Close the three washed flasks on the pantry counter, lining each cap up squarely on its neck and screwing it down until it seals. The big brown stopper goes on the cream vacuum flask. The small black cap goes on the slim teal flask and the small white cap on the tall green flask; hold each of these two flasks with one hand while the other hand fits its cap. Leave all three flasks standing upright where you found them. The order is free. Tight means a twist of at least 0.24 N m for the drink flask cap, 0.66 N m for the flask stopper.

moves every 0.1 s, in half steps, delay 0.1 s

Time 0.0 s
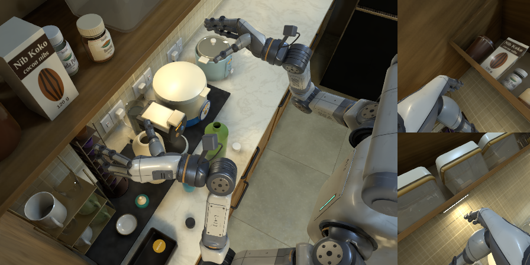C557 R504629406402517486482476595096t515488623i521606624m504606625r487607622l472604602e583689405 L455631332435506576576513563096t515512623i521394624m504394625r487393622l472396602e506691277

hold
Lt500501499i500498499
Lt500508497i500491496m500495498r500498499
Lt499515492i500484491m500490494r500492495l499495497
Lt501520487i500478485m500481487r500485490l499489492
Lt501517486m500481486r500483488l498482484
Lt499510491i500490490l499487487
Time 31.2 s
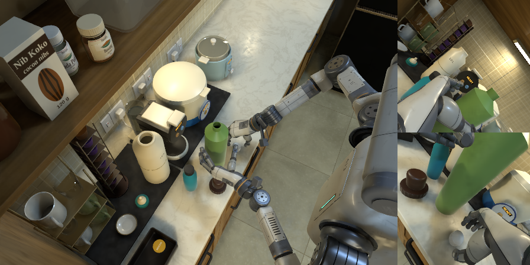C557 R531762405500600500401500516055t515512625i521582625m504582625r487583621l473585609e607673418 L510725379489500599599500511096t515513623i521394624m504394625r487393622l472396602e559719271

R500522500 L497500534
R500512500 L499502517
hold
hold
Rt500507500i500494500m500494500r500494500l500495500 Lt500495501i500505501m500507500r500506500l500504502
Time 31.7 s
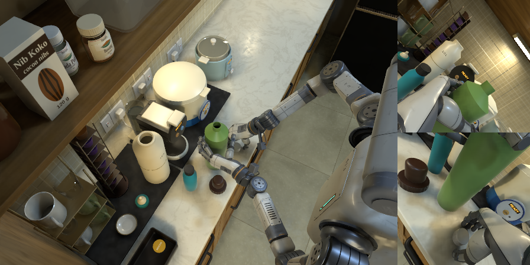C557 R530768406500600500401500517055t515512625i521582625m504582625r487583621l473585609e605677416 L510725388489500599599501511096t515513623i521394624m504394625r487393622l472396602e558719280

Rt500513500i500488500m500488500r500488500l500489500 Lt500488501i500512501m500513500r500512500l500509505
Ri500488500m500488500r500488500l500489500 Lt500490501i500510501m500513500l500507504
Rt500511500i500487500m500488500r500488500l500490500 Lt500487500i500512500m500513500r500511500l500503502
Rt500511500i500489500m500489500r500489500l500489500 L500500500t500487500i500512500m500498500r500511500l500508503
Rt501512497i499494498m500499499r500496500l500495500 Lt500498500i500501500m500501500r500506500l500510503
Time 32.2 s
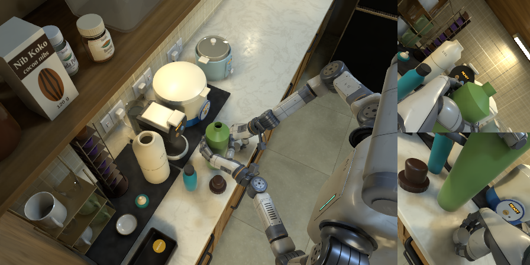C557 R530768406500600500401500517031t515523625i521570626m504569625r487569621l472573610e605677416 L510725388489500599599501511080t515502624i521406625m504407625r487406622l472404606e558719280

Rt503527490i499488495m500498497 Lt500484501i500505501m500504500r500501500l500505502
Rt505538483i499482493m500495496 Lt501468499i500514501m500510500r501503500
Rt504534486i499479493m500492497 Lt502456495i500521500m500512499r501504500
Rt504532487i499474492m501487497r500498500l500497500 Lt501458495l501503501
Rm501487496 Li500523499m501513499l501503501
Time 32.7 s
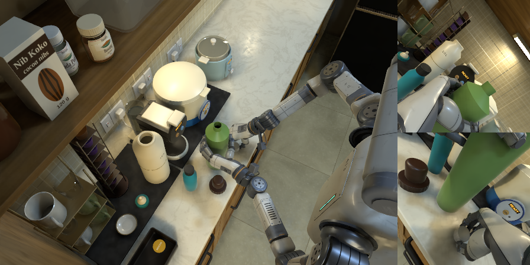C557 R531768406500600500401500517027t515529623i522572626m504570625r487565621l472568610e605677416 L510725388489500599599501511076t516498624i521407626m504407625r487408622l472409609e558719280

Rt504528489i498475493m501488497
Rt503522492i498480494m500491497 Lt500459494
R500496500
R500470500500498500500
R499440503i499481495m501493497
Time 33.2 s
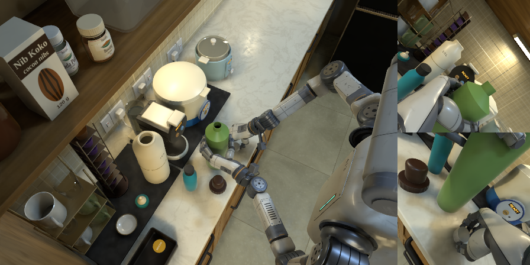C557 R530767405500600500401500517027t515527624i522571626m503568625r487563621l472565610e605677416 L510725388489500599599501511076t516498624i521407625m504407625r487408622l472410609e558719280

R501416509500496500500
R501406513500492500500 L500498500501500502500
R500400516500488500500t504526491i498480494 L500498500499500503500
R499398517500488500500t504529489i498478493m500491497
R499400517500488500500t505532487i498477492m500490497e528444504
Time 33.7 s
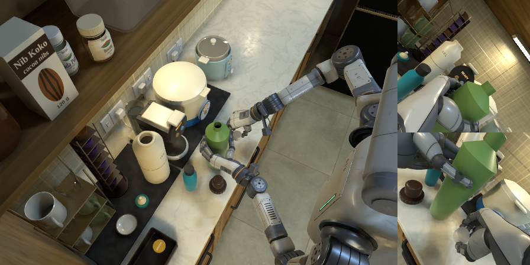C557 R531745408500600500401500510027t515527624i522570626m504568625r487563621l472565610e612663420 L510725388489500599599502511076t516498624i521407625m504407625r487408622l472410609e558719280

R499400517500486500500t505534486i499475492e526452501
R496400512499484498500e522468498
R491398505499482498500 L500500500
R487400498500480500500 Lt499459494r501506500
R480402494500478500500
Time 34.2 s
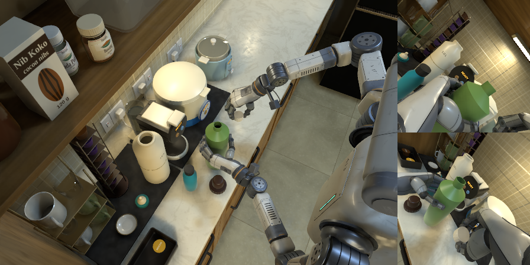C557 R530718411500600500400500496027t515527624i522570626m503568625r487563621l472565610e619652420 L510725388489500599599502511076t516498624i521407625m504407625r487408622l472410609e558718280

R472402484499474498500
R464412471499472498500
R453436454500470500500
R446462437500468500500e434476503
R443494429500470500500
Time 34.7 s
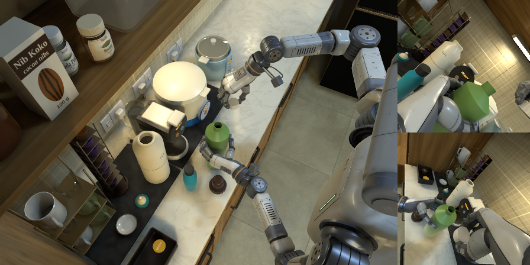C557 R522694405500600500404500472027t515527624i522570626m503568625r487563621l472565610e611646421 L510725388489500599599502511076t515498624i521408625m504407625r488408622l472410609e558718280

R446516430498474501500
R461522447498482501500
R476514468500490500500
R491506485
hold
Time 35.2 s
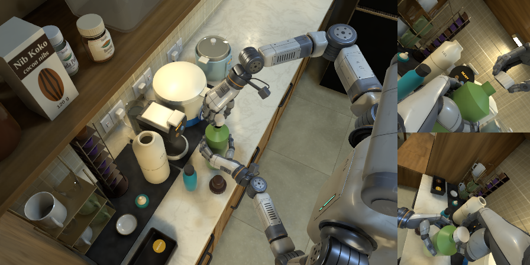C557 R510696389500600500412500452027t515527624i522570626m503568625r487563621l472565610e594645420 L509725388489500599599502511076t515498624i521408625m504407625r488408622l472410609e558719280

R500502500499500503500
hold
hold
hold
R501502502
R502506503
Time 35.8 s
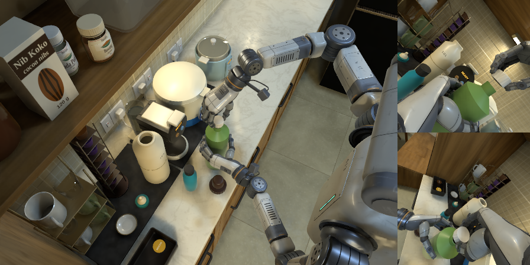C557 R509696388499600500412499452027t515527624i522570626m503568625r487563621l472565610e594645420 L510725388489500599599502511076t515498624i521408625m504407625r488408622l472410609e558719280

R501508506501500497500
R500508504
R499508503500500500500t505533487i498474491m501490496
R499508503
R499508503
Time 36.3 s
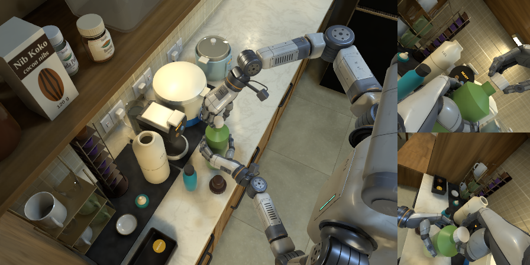C557 R510698389500600500412500452027t515527624i522570626m503568625r487563621l472565610e594646420 L509725388489500599599502511076t515498624i521408625m504407625r488408622l472410609e558719280

R497510502
R497508499t504529489i497477492m501491497
R499504494t504523493i497480494m501493498
R503502493
R507502496
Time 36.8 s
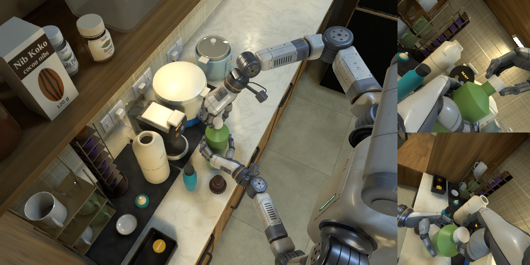C557 R509700390500600500412500452027t515527624i521570626m504568625r487563621l472565610e594647420 L509725388489500599599502511076t515498624i521408625m504407625r488408622l472410609e558719280

R507502500i500481495
R505502504
R501502506
R498502508
R496502505t501524492i499481494
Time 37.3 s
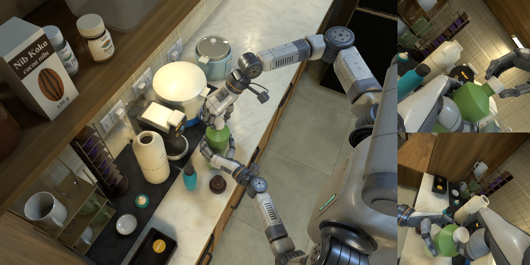C557 R510700390500600500412500452028t516526624i521570626m504567625r487563621l472565610e595647420 L510725388489500599599502511076t515499624i521408625m504407625r488408622l473409609e558719280

R495502499
hold
R501504497
R503506498
R502510499
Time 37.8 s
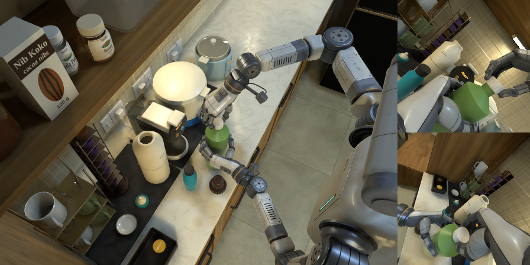C557 R509701390500600500412500452028t515526624i522570626m504568625r487563621l472565610e594647420 L509725388489500599599502511076t515499624i521408625m504407625r488408622l473409609e558719280

R500510500
R500510500e500496500
R502510499
R500510500
R500510500
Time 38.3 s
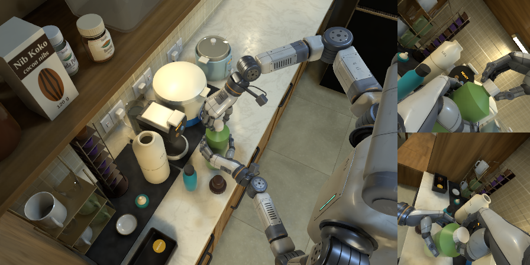C557 R510704390500600500412500452028t515526624i522570626m504568625r487563621l472565610e594647420 L510725388489500599599502511076t515499624i521408625m504407625r488408622l473409609e558718280

R503514501t503527491i498480494
R504514502t504531489i498478493m500492497
R501500502t504534487i499476492m500491497 L500500500
Rt504535486
Rm501491497
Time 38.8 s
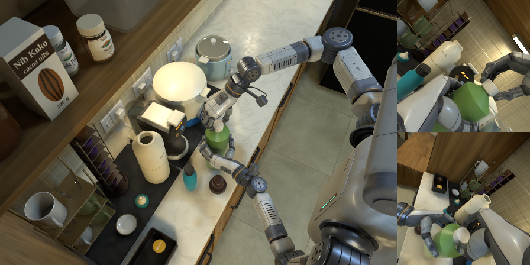C557 R509704389499600500412500452027t515526624i521570625m504567625r487563621l472565610e594648420 L510725388489500599599501511076t515498624i521408625m504407625r488408622l472409609e557718280

R502502499500500500500
L500500500
hold
R501502502501500497500
hold
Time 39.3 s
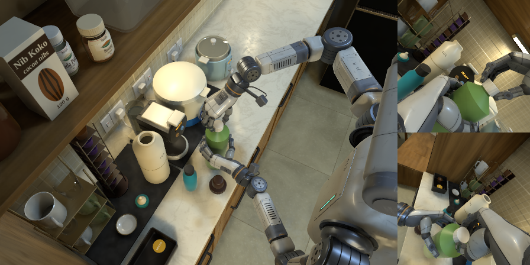C557 R509704389499600500412499452027t515527624i522570626m504567625r487563621l472565610e594648420 L510725388489500599599502511076t515498624i521408625m504407625r488408622l472410609e558718280

R503504501501508497500 Lt501459495m500513499r500506500l500501500
R502504499501534497500
R502502499502556499500
R503504498502566499500
R502504496500572500500t507534486
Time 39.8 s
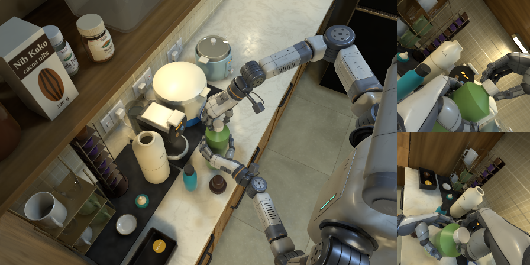C557 R510704389501600500402501479027t513527624i522569625m504568625r487563621l472565610e595646420 L510725388489500599599502511076t516499624i521408625m504408625r487408622l473410609e557718280

R501502497500574500500
R499502498502582499500
R498504497502592499500
R497502495500598500500t508534486i498475491
R498502497500602500500e411496465
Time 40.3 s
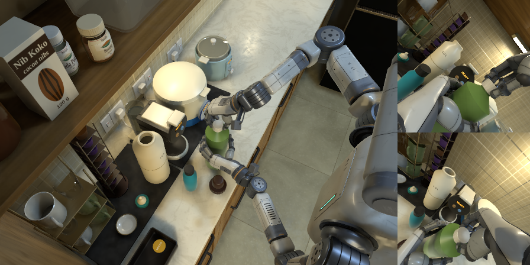C557 R510704389501600500415500552027t513527624i522569625m504568625r487563621l472565610e587645418 L509725388489500599599502511076t516499624i521408625m504408625r487408622l472410609e557718280

R496502498502600499500
R496502498502600499500
R495502496500600500500e420492445
R496504498500600500500e423462434
R496502498502600499500e431452429
